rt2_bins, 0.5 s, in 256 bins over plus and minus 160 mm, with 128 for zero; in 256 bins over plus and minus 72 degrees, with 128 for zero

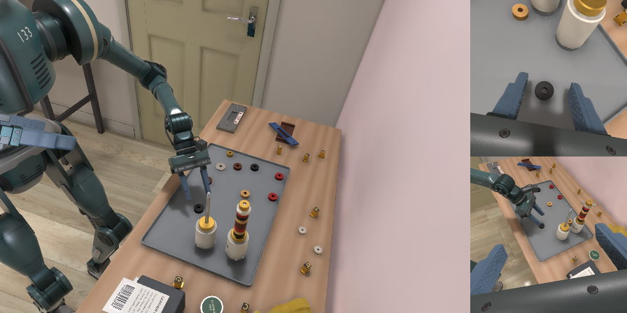R 378 -88 429, 31 77 -56, 94 -17 28, 110. L 468 211 70, 59 -36 -72, -52 -85 1, 51. Base. Camera 804 -300 758, -31 69 -66, 86 49 10

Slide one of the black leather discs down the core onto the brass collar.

0 128 128 128 128 128 128 0 134 124 94 128 128 128 138 128 128 128
